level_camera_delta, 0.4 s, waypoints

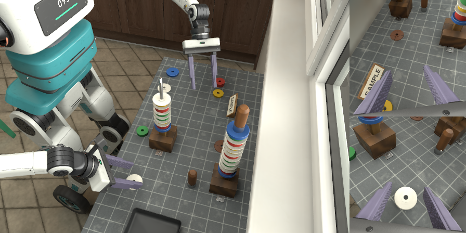R -129 822 455, 58 77 27, 43 -1 -90, 68. L 110 758 794, 9 76 -64, -99 0 -15, 68. Base. Camera 870, 0 76 65, 100 0 0

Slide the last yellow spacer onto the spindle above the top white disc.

R500500500 L571568561500487499500 B500500500
